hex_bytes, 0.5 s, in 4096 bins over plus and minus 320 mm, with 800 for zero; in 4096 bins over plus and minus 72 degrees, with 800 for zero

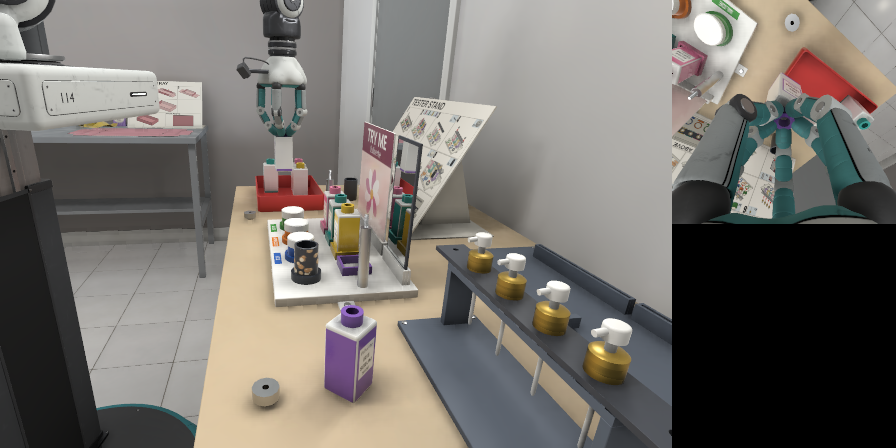R -114 104 921, 0 100 -1, 14 1 99, 15, tips 0 -15 146, 16 -5 147, 9 13 146, -10 13 146, -15 -4 146. Base. Camera 299, 1 33 94, 100 -3 0

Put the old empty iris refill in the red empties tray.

953A609688027FC7EDFF18008008008008008008008008008078098038007F9800800800800
